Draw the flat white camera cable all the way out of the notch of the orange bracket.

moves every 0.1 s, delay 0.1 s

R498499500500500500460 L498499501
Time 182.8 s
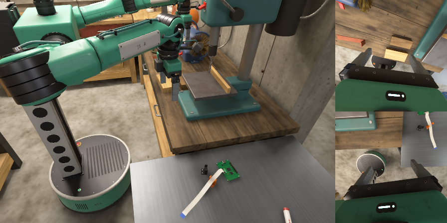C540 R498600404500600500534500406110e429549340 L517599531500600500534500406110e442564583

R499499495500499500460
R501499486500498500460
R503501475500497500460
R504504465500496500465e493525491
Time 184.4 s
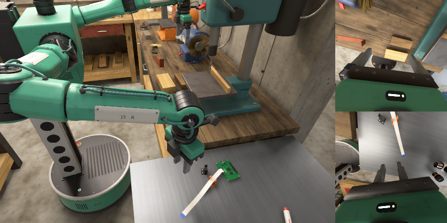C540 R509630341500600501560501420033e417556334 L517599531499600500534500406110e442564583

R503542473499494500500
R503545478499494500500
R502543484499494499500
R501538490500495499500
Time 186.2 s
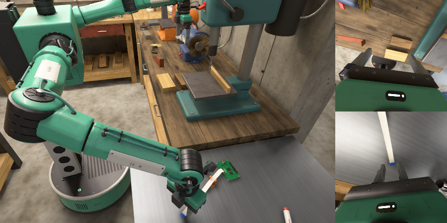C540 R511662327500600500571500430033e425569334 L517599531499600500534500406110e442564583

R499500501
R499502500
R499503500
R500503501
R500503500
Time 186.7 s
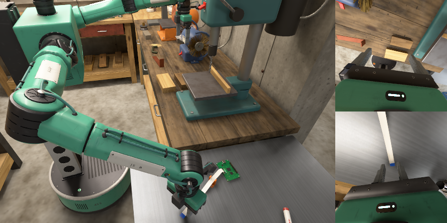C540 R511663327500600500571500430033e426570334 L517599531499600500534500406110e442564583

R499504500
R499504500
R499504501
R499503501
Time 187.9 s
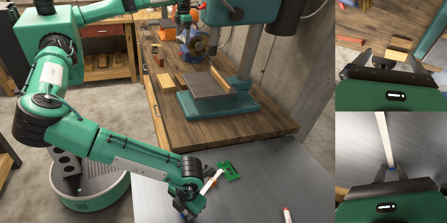C540 R512669327500600500571500430033e427573335 L517599531499600500534500406110e442564583

R499499500
hold
hold
hold
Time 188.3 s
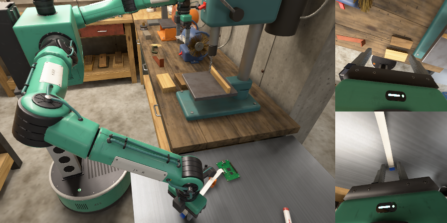C540 R512669327500600500571500430033e427573335 L517600531499600500534500406110e442564583

hold
hold
R498499501500500500480
hold
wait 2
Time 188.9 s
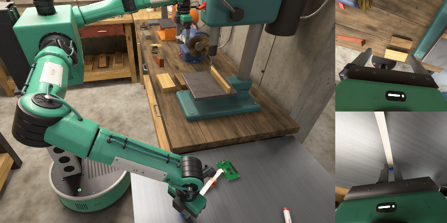C540 R512668327500600500571500430015e427573335 L517599531499600500534500406110e442564583

R499497500
R499492500
R499484501
R500472502
R502463504
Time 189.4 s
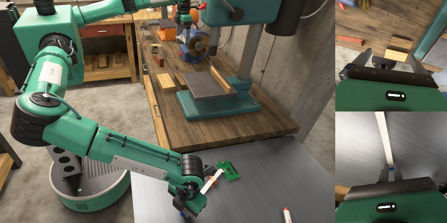C540 R512665327500600500571500430015e427571334 L517600531499600500534500406110e442564583

R504457506
R507455510
R510455514500501500500
R510457518500504500500
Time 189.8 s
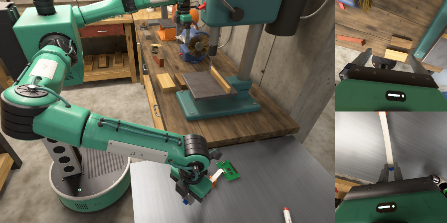C540 R514648330500600500571500430015e424567334 L517599531499600500534500406110e442564583

R505464524500509500500
R499473528500513500500
R492485526500515500500
R489495520500515500500
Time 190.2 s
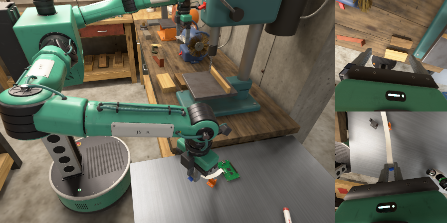C540 R517632340500600500562500421015e424566334 L517600531499600500534500406110e442564583

R492499511
R496499504501502500500
hold
R499499500
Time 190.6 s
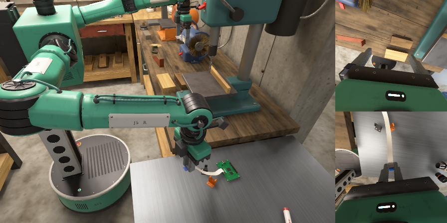C540 R514631345500600500551500414015e422564334 L517599531499600500534500406110e442564583

hold
hold
hold
R493500508499507500500
R487505515499513499500
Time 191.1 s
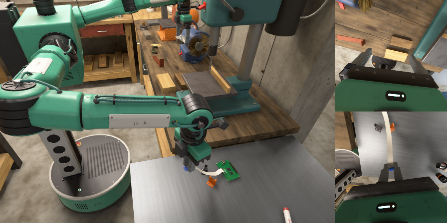C540 R514631345500600500551500414015e422564334 L517599531499600500534500406110e442564583

R480517513500511499500
R475529506501507500500
R476537499501504500500
R480540496500502500500
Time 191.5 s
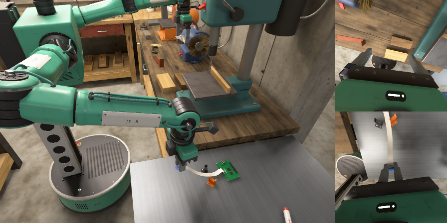C540 R506639350500600500536500407015e418558334 L517599531499600500534500406110e442564583

R484541497
R488541497
R492536498
R496529500
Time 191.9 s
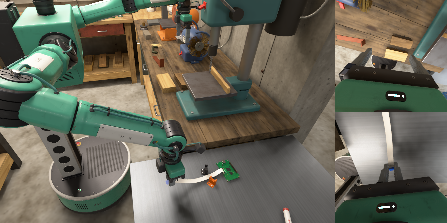C540 R500658348500600500534500406015e418559334 L517599531499600500534500406110e442564583

R498519500
R499511501
hold
hold
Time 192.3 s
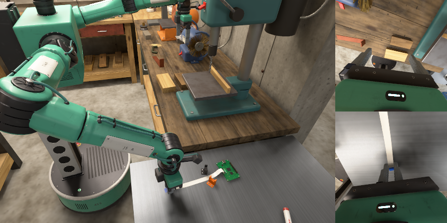C540 R499668347500600500535500406015e421563334 L517600531499600500534500406110e442564583

R499498500
hold
R499499501500500500525
hold
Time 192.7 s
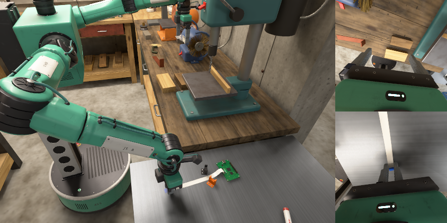C540 R499668347500600500535500406015e421563334 L517599531499600500534500406110e442564583

hold
hold
R498497500
R499490500500500499500
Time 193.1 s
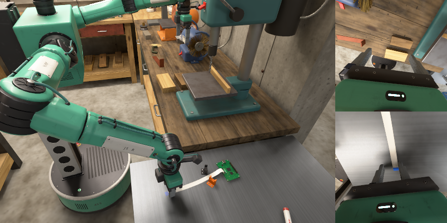C540 R499668348500600500535500406040e421563334 L517599531499600500534500406110e442564583

R499481500
R499468501501500497500
R500457501502500495500
R501450501502500493500
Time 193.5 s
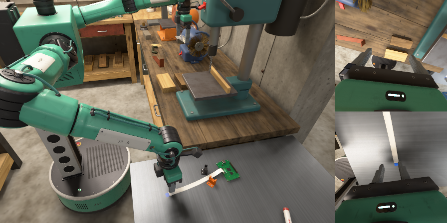C540 R499658348503600501535500406040e418558334 L517600531499600500534500406110e442564583

R501450502503500492500
R501457502503500493500
R501468501503500494500
R500483500502500496500
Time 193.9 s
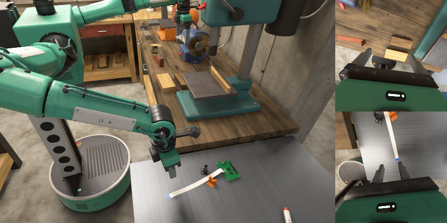C540 R500638348514599505534500406040e408548335 L517599531499600500534500406110e442564583

R499494501
hold
hold
hold
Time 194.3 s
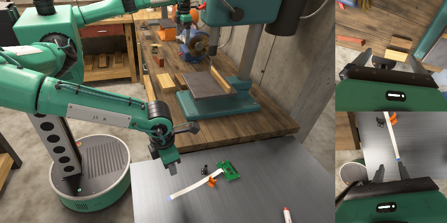C540 R500636348517598506534500406040e405546335 L517600531499600500534500406110e442564583

hold
hold
hold
R499499500
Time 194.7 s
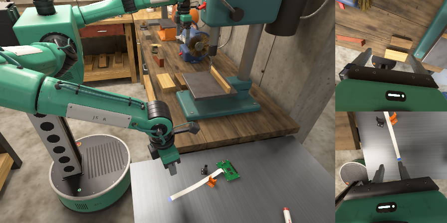C540 R500636348517598506534500406040e405546335 L517599531499600500534500406110e442564583

hold
hold
hold
hold
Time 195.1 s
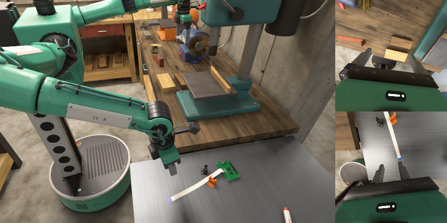C540 R500636348517598506534500406040e405546335 L517599531499600500534500406110e442564583

hold
hold
hold
hold
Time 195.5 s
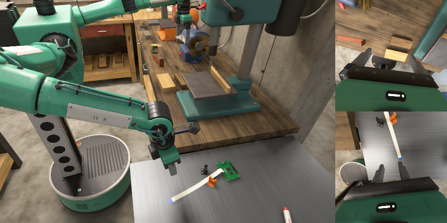C540 R500636348517598506534500406040e405546335 L517599531499600500534500406110e442564583

hold
hold
hold
hold
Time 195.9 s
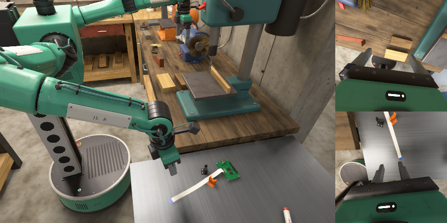C540 R500636348517598506534500406040e405546335 L517599531499600500534500406110e442564583

done
